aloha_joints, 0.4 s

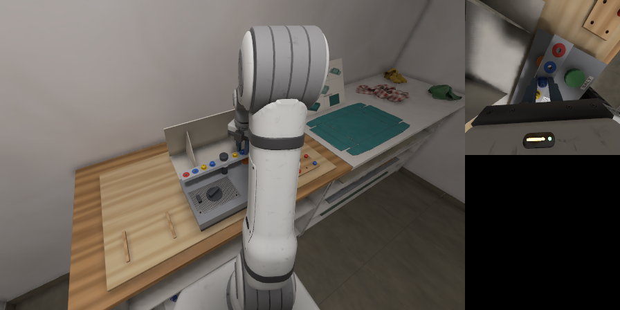R joints 25 14 113 0 52 34, 470 -197 153, 1 -1 -100, -86 -51 0, 23. Torso joints 504. Base. Camera -4 110 660, 64 -35 -69, -48 -88 0
[0.445, 0.251, 1.976, -0.008, 0.903, 0.600, 0.21, 0.504, 0.000, 0.000, 0.000]

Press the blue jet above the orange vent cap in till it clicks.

[0.445, 0.231, 1.955, -0.008, 0.944, 0.600, 0.21, 0.504, 0.000, 0.000, 0.000]
